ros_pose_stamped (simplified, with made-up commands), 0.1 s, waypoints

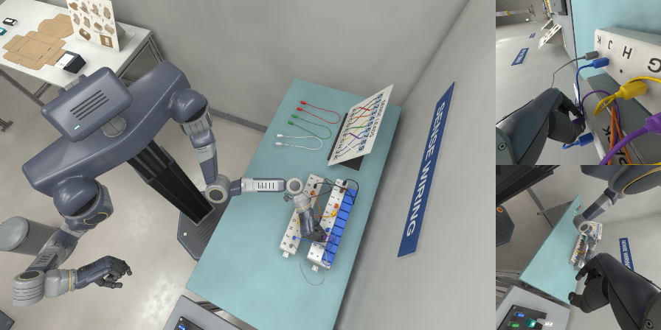R 280 -305 347, 56 10 -82, -18 98 0, 14, tips 15 26 124, 15 68 125, 6 43 74, -10 40 66, -22 39 59. L 630 282 115, 81 29 -51, -33 94 1, 0, tips 14 -38 123, 16 -59 126, 7 -45 63, -10 -43 56, -22 -42 51. Base. Camera 664 18 1222, -39 23 -89, 69 71 -12
right_pose: {position: {x: 0.2797, y: -0.3050, z: 0.3471}, orientation: {x: -0.085, y: 0.950, z: 0.027, w: 0.299}}
right_gripper: {position: 0.0144}
right_thumb: {thumb_x: 0.0151, thumb_y: 0.0263, thumb_z: 0.1243}
right_index: {index_x: 0.0155, index_y: 0.0679, index_z: 0.1253}
right_middle: {middle_x: 0.0061, middle_y: 0.0433, middle_z: 0.0742}
right_ring: {ring_x: -0.0096, ring_y: 0.0405, ring_z: 0.0660}
right_little: {little_x: -0.0216, little_y: 0.0392, little_z: 0.0595}
left_pose: {position: {x: 0.6299, y: 0.2821, z: 0.1146}, orientation: {x: -0.144, y: 0.857, z: 0.088, w: 0.488}}
left_gripper: {position: 0.0000}
left_thumb: {thumb_x: 0.0144, thumb_y: -0.0376, thumb_z: 0.1229}
left_index: {index_x: 0.0156, index_y: -0.0586, index_z: 0.1262}
left_middle: {middle_x: 0.0068, middle_y: -0.0447, middle_z: 0.0632}
left_ring: {ring_x: -0.0100, ring_y: -0.0429, ring_z: 0.0558}
left_little: {little_x: -0.0218, little_y: -0.0415, little_z: 0.0511}
base: {forward: 0.0000, left: 0.0000, turn_left: 0.000}

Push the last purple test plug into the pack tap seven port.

right_pose: {position: {x: 0.2810, y: -0.3031, z: 0.3471}, orientation: {x: -0.081, y: 0.950, z: 0.027, w: 0.299}}
right_gripper: {position: 0.0149}
right_thumb: {thumb_x: 0.0153, thumb_y: 0.0259, thumb_z: 0.1242}
right_index: {index_x: 0.0154, index_y: 0.0676, index_z: 0.1251}
right_middle: {middle_x: 0.0059, middle_y: 0.0435, middle_z: 0.0733}
right_ring: {ring_x: -0.0097, ring_y: 0.0404, ring_z: 0.0657}
right_little: {little_x: -0.0211, little_y: 0.0393, little_z: 0.0591}
left_pose: {position: {x: 0.6299, y: 0.2878, z: 0.1086}, orientation: {x: -0.146, y: 0.858, z: 0.091, w: 0.485}}
left_thumb: {thumb_x: 0.0206, thumb_y: -0.0714, thumb_z: 0.1050}
left_index: {index_x: 0.0247, index_y: -0.0181, index_z: 0.1031}
left_middle: {middle_x: 0.0068, middle_y: -0.0446, middle_z: 0.0632}
left_ring: {ring_x: -0.0103, ring_y: -0.0425, ring_z: 0.0560}
left_little: {little_x: -0.0212, little_y: -0.0409, little_z: 0.0513}
